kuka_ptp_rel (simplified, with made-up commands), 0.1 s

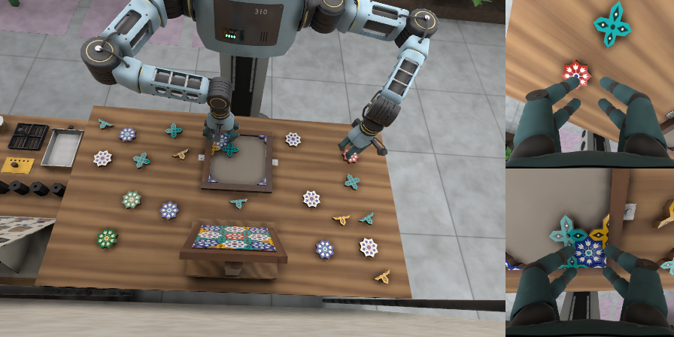R joints 84 33 -98 120 -100 83 -1, 355 -63 55, 0 0 -100, -2 -100 0, 39, tips 19 -28 131, 19 28 131, -19 28 131, -19 -28 131. L joints 78 88 -87 117 -94 82 -27, 385 384 73, 0 0 -100, 55 -84 0, 27, tips 19 21 131, 19 -22 131, -19 -22 131, -19 21 131. Torso joints 677. Base. Camera 862 -6 897, -42 6 -91, -3 100 8

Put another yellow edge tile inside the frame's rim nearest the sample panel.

R: PTP_REL {A1 0.48, A2 1.31, A3 1.05, A4 0.35, A5 1.05, A6 0.87, A7 5.30}
R: GRIP(32.8)
R: SET_thumb({thumb_x 0.0, thumb_y 6.7, thumb_z 0.1})
R: SET_index({index_x 0.0, index_y -9.2, index_z -0.9})
R: SET_middle({middle_x 0.0, middle_y -8.5, middle_z -0.9})
R: SET_ring({ring_x 0.0, ring_y 8.7, ring_z -0.9})
L: GRIP(26.8)
